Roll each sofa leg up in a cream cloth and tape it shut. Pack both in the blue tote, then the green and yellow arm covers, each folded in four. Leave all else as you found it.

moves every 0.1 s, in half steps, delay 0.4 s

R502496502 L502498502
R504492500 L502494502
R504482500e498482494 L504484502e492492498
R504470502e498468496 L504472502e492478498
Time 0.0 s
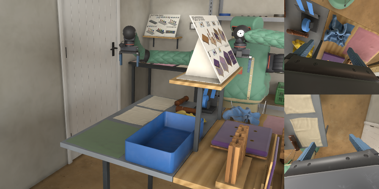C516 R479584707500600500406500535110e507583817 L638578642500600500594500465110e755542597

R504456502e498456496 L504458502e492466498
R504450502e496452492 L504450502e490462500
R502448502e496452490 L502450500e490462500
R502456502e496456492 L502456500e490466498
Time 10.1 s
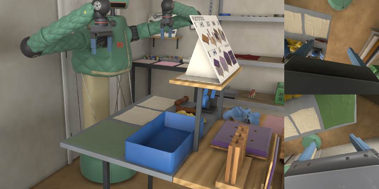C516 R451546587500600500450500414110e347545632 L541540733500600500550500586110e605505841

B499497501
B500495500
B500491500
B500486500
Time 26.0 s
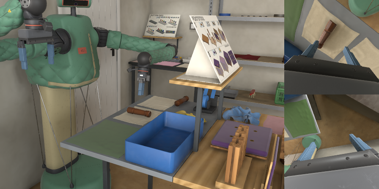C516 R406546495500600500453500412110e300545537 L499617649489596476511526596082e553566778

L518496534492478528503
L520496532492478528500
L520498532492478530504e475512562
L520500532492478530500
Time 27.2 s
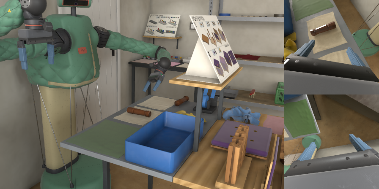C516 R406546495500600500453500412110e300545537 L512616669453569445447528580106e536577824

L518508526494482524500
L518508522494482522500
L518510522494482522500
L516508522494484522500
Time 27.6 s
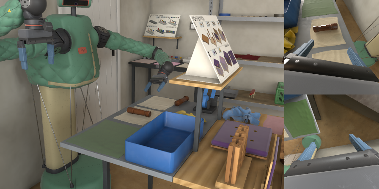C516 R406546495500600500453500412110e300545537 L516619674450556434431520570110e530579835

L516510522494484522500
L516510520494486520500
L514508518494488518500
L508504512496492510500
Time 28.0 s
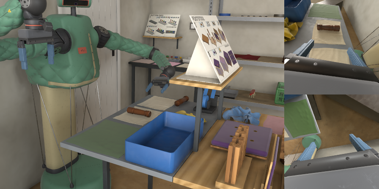C516 R406547495500600500453500412110e300545537 L520621679450545426420510559110e523581842

hold
hold
hold
hold
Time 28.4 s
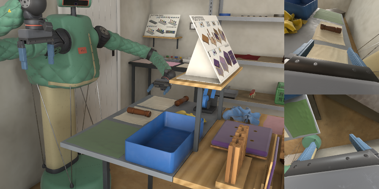C516 R406546495500600500453500412110e300545537 L524623683453534419414500551110e518583848

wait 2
R498498504
R498500504500502500500
R496502502
R496504502500502500500
R496506504500504500500
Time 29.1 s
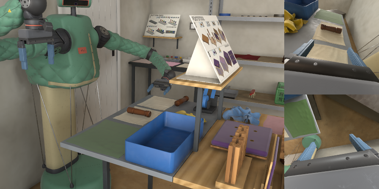C516 R406547495500600500453500412110e300545537 L524623683453534419414500550110e518583848

R496508504502504500500
R494510504502504498500
R494512502502504498500 L500498502
R494514504502504500500e502510500
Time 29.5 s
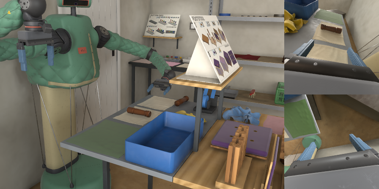C516 R406548495500600500452500412110e300546538 L524623683453534419414500550110e518583848

R494518504502506500500e502514500 Le506498494
R494520504502506500500e502514500
R494522504502506500500
R494526506502508498500
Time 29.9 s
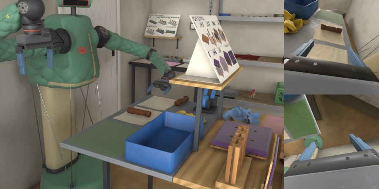C516 R405551495501600502449502414110e298547538 L524623683453534419414500550110e518583848

R496526508504508498500e500518502
R498528508504508498500e504518500
R500528508504508498500e504516500
R500534510504508500500e500518502
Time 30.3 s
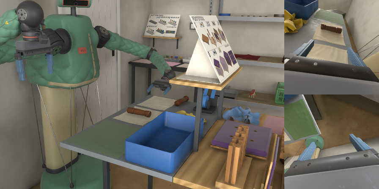C516 R404557496501600504445504417110e297552539 L524623683453534419414500550110e518583848

R502536510504508498500e502520502
R504536512504506498500e502522502
R506538514506508498500e504524502
R508540516506508498500e504524502
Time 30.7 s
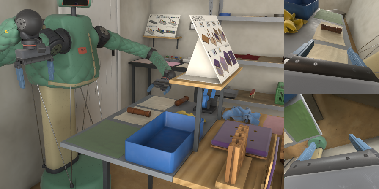C516 R404564497502600507440507420110e296557540 L524623683453534419414500550110e518583848

R512542518506508498500e506528502
R514546520506508498500e512532500
R520544522506508498500e512530500
R524544524506506498500e514532500
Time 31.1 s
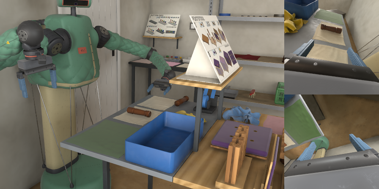C516 R405573499504599511435511425110e296564541 L524623683453534419414500550110e518583848

R526544526506506498500e520532498
R530546530508506498500e522534498
R534544532508506498500e522532498
R538544534508506498500e524534498
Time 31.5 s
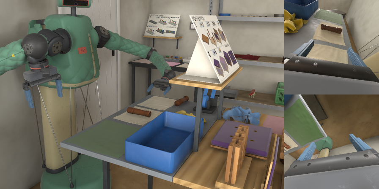C516 R409583503506599515431515429110e297572543 L524623683453534419414500550110e518583848

R542544539508504496500e528536498
R545542543508504496500e534536496
R551542547508504498500e538538496
R553536547506502498500e542536495
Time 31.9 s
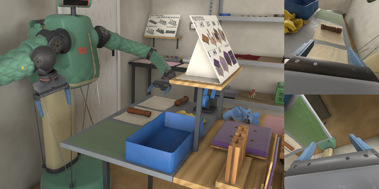C516 R416594509507598520428519433110e301581543 L524623683453534419414500550110e518583848

R557534551506502498500e546536495
R559532555506502498500e550538495
R563530559506500496500e554538497
R565526561506498496500
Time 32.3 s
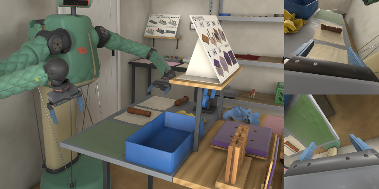C516 R425603517509596525427524436110e308590543 L524623683453534419414500550110e518583848

R567522565506498498500
R569520569506498498500e566534495
R571516571506498498500e570532495
R569510573506498498500e572530495
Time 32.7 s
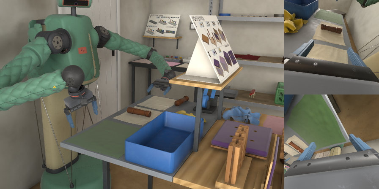C516 R440612529511595530427528438110e317598543 L524623683453534419414500550110e518583848

R569508577504498498500e574526495
R567504575502496498500e574522495
R565502577502494498500e578518497
R565500581502494498500e580516497
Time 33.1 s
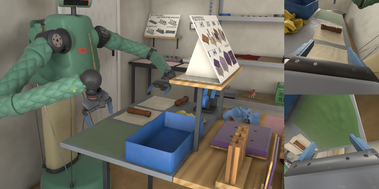C516 R456616544510593535428531438110e330604542 L524623683453534419414500550110e518582848

R563496583502496498500e580512497
R561492585502494500500e582508497
R557490583500494500500e582502497
R555490583500494498500e582500499
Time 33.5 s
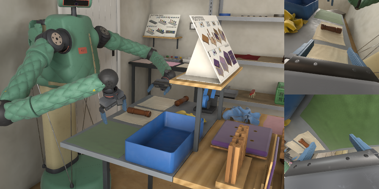C516 R471618561510593537430533436110e344608541 L524623683453534419414500550110e518583848

R547490581498494498500e578496499
R545486583498492500500e580492499
R541486579496494500500e580488501
R537486578496494500500e576484501
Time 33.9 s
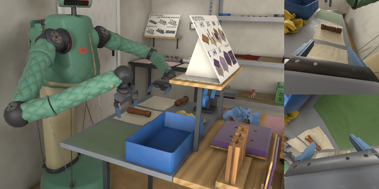C516 R484617579508592537433532433110e361609540 L524623683453534419414500550110e518582848

R533486576496494500500e574480501
R529486574496492500500e576478503
R525488570494492500500e570478503
R521488568494494500500e568474503
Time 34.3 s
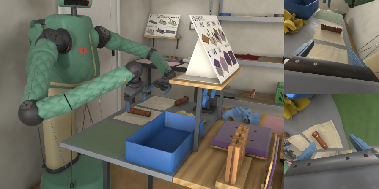C516 R494615596506593535436530429110e377607539 L524623683453534419414500550110e518582848

R519488566494494500500e566470503
R515490560494494500500e562470505
R511490556492496500500e560468505
R509492552492496500500e558468507
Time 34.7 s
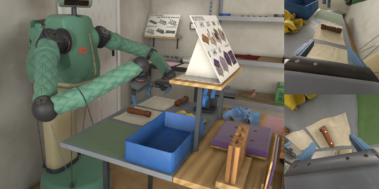C516 R501613612503595531440527424110e391602539 L524623683453534419414500550110e518582848

R507492550492494500500e556466507
R505494546492494500500e552466507
R503496542492496500500e548468507
R501496540492496500500e548466509
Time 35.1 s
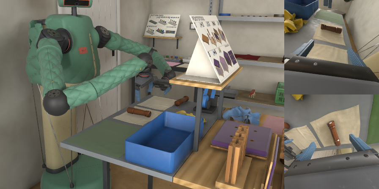C516 R504612626502597526443522421110e404594539 L524623683453534419414500550110e518582848

R500496536492496500500e544466509
R498496532492498500500e540466509
R496498530492498500500e538468508
R496498524492498500500e534472508
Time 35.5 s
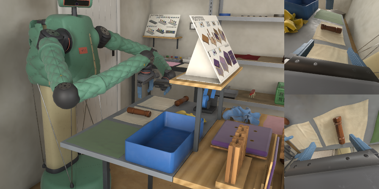C516 R506611636501598519446517418110e415586540 L524623683453534419414500550110e518582848

R498498520492498500500e532472508
R498498520492498500500e532470508
R496500518492498500500e530472508
R494500514494498500500e524476508
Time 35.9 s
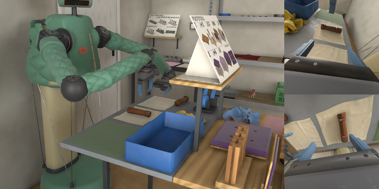C516 R506611643500599513448511416110e424578542 L524623683453534419414500550110e518582848

R494498512494498500500e520480506
R496498510494498500500e522478508
R496500510e518482506
R496498508496500500500e516484506
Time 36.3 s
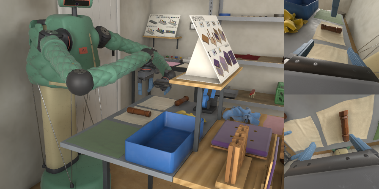C516 R506612646500600507449506414110e430571543 L524623683453534419414500550110e518582848

R494500506496500500500e514488506
R496500504496500498500e512490506
R496498502e508494504
R496498502498500500500e508496504
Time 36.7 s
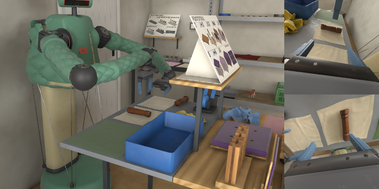C516 R505612649500600503450503414110e434566544 L524623683453534419414500550110e518582848

Re508496504
hold
R498496500
hold
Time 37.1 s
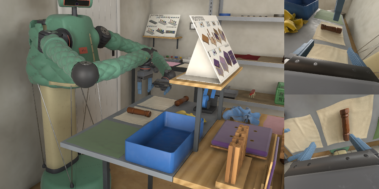C516 R505612650500600500450501414110e436563545 L524623683453534419414500550110e518582848

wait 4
R496496500
hold
R496496500
hold
hold
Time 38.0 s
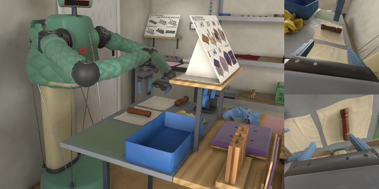C516 R505612650500600500450500414110e436562545 L524623683453534419414500550110e518582848

R498506500500498500481
R500518504500498500461
R502532508
R502546510500500500460
R504558510500500500463
